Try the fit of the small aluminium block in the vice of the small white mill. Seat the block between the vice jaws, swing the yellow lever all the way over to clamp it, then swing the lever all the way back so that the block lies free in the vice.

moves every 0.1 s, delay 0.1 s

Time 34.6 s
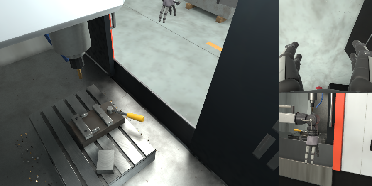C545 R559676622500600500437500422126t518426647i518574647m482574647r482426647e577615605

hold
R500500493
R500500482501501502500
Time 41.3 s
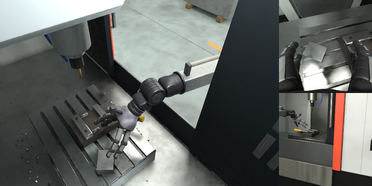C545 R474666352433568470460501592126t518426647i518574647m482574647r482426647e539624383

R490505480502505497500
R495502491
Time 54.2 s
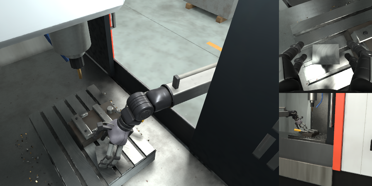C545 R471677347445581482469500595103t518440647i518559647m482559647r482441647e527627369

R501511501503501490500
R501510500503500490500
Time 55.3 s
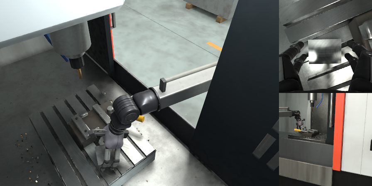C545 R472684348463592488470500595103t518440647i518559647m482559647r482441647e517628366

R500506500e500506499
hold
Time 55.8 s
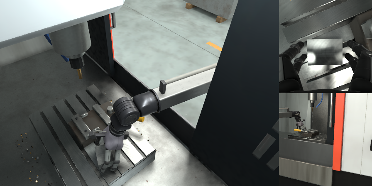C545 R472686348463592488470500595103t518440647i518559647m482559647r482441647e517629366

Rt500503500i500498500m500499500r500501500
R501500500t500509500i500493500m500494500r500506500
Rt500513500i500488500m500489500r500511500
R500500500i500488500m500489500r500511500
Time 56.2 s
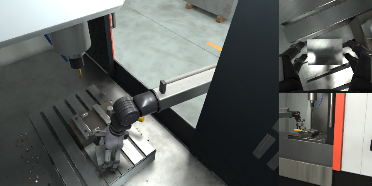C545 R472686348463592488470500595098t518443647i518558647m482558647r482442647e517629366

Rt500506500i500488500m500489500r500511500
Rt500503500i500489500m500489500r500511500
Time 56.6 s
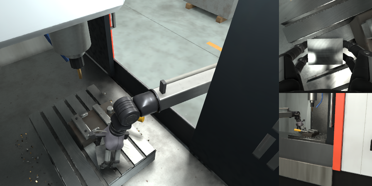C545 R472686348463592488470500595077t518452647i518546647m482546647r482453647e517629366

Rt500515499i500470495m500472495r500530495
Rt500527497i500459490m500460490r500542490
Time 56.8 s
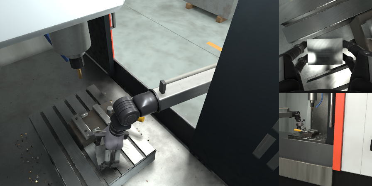C545 R472686348463592488470500595077t518451647i518544647m482544647r482453647e517629366

hold
Rm500463491
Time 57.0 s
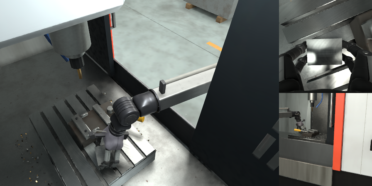C545 R472686348463592488470500595074t518453647i518542647m482543647r482453647e517629366

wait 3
R500497500
R500491500e501492499
R501483500e501484500
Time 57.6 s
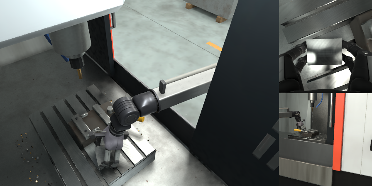C545 R472686348463592488470500595074t518453647i518542647m482543647r482453647e517629366

R501475501e503479500
R501469501e505477501
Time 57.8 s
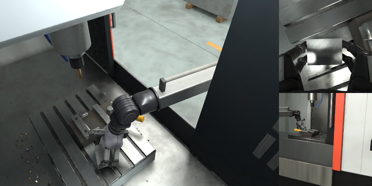C545 R472681347463592488470500595074t518453647i518542647m482543647r482453647e517623366

R501470500e505478501
R501472500e502478500
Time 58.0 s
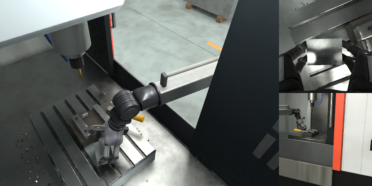C545 R472676348461591488470500595074t518453647i518542647m482543647r482453647e518618366

R500475500e499478499
R500480501e497480499
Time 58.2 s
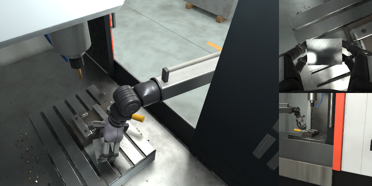C545 R472671348461591488470500595074t518453647i518542647m482543647r482453647e518613366

Re497490499
hold
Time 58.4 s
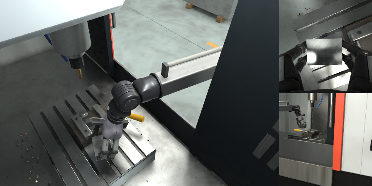C545 R472668348463592488470500595074t518453647i518542647m482543647r482453647e517611366

hold
hold
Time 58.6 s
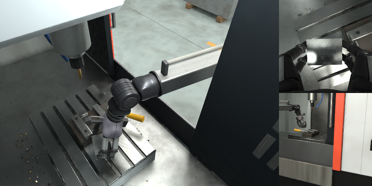C545 R472667348463592488470500595074t518453647i518542647m482543647r482453647e517610366

R501499500
R500499501
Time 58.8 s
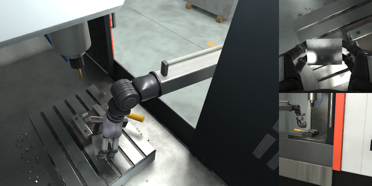C545 R472667348463592488470500595074t518453647i518542647m482543647r482453647e517610366

R497499508500498500500
R494499517500496500500
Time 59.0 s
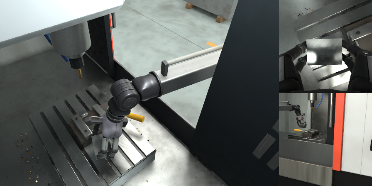C545 R471667348463592488469500595074t518453647i518542647m482543647r482453647e517610366

R490499526500493500500
R488499530500491500500
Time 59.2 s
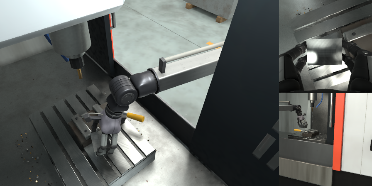C545 R470667353463592487466500594074t518453647i518542647m482543647r482453647e516610370

R486499534500491500500
R486499535500491500500
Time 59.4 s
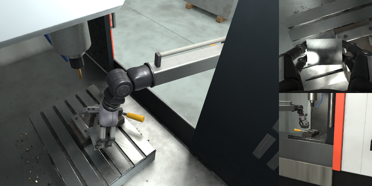C545 R466667361465592483457500590074t518453647i518542647m482543647r482453647e511610381

R485499537500491500500
R486499536500490500500
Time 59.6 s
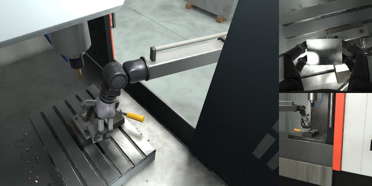C545 R464667367466592482453500588074t518453647i518542647m482543647r482453647e509610385

R486499534500490500500
R488499531500492500500
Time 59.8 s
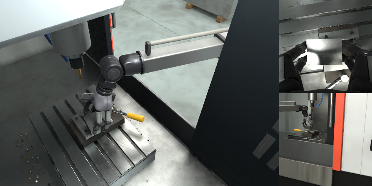C545 R459667377467592478445500583074t518453647i518542647m482543647r482453647e503610398

R490499525500494500500
R493499519500495500500
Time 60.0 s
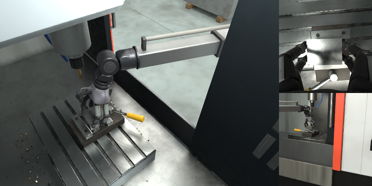C545 R458667381468592477441500581074t518453647i518542647m482543647r482453647e502610401

R497499510
hold
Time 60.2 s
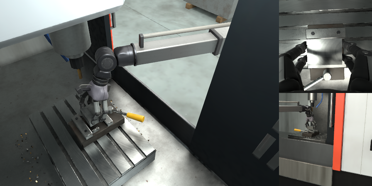C545 R456667385469592476439500579074t518453647i518542647m482543647r482453647e499610406

hold
R500500500
R500502500e500504500
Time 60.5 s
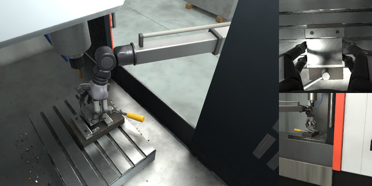C545 R456667385469592476439500579074t518453647i518542647m482543647r482453647e499610406

R500509500e500511500
R501517500e500517500
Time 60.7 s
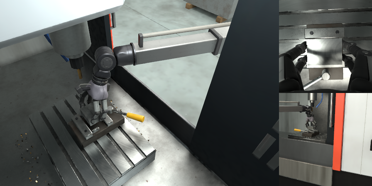C545 R456667385469592476439500579074t518453647i518542647m482543647r482453647e499611406

R500521500e500521500
R500519500e500520500
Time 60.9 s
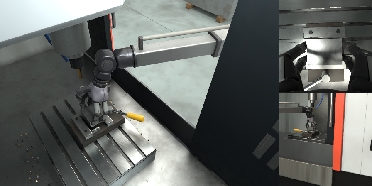C545 R456672385469592476439500579074t518453647i518542647m482543647r482453647e499617406

R501510500e500512500
Re500504500
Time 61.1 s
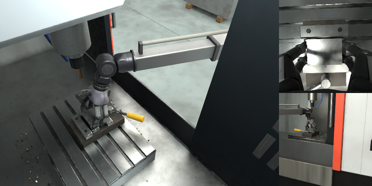C545 R456675385469592476439500579074t518453647i518542647m482543647r482453647e499619406

hold
hold
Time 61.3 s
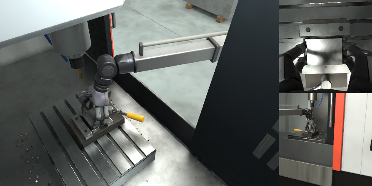C545 R456676385469592476439500579074t518453647i518542646m482543646r482453647e499619406

hold
Rt500493500i500494500m500496500r500508500
Rt500486499i500515499m500515499r500487499
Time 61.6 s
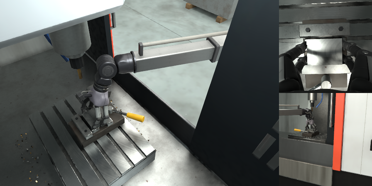C545 R456676385469592476439500579074t518453647i518542647m482543647r482453647e499619406

Rt500482497r500485498
Rt500485498i500515499m500515499r500485498
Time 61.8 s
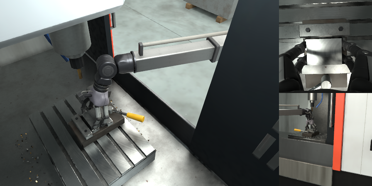C545 R456676385469592476439500579087t518444646i518547647m482548647r482449647e499619406

R499502500t500493500i500511499m500510499r500491499
Rt500499502i500506500m500505500r500497501
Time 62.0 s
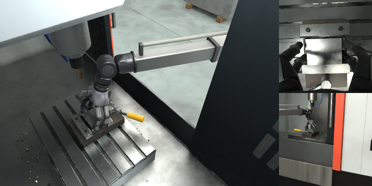C545 R456676385469592476439500579106t518434645i518557646m482557646r482439645e499620406

R500501500t500499502i500504501m500504501r500499502
Rt500501501i500503501m500503501r500499501
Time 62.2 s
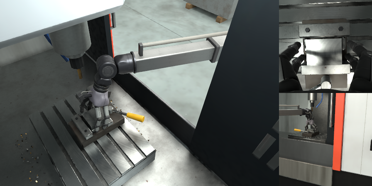C545 R456676385469592476439500579111t518434646i518561646m482561646r482437646e499620406

Rt500502501i500503501m500503501
hold
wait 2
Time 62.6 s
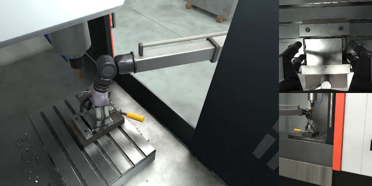C545 R456676385469592476439500579113t518436647i518564647m482564647r482436646e499620406

R501497501498500503500t500503500i500498500m500498500r500504501
R501493501495500506500t500509500i500492500m500492500r500509501
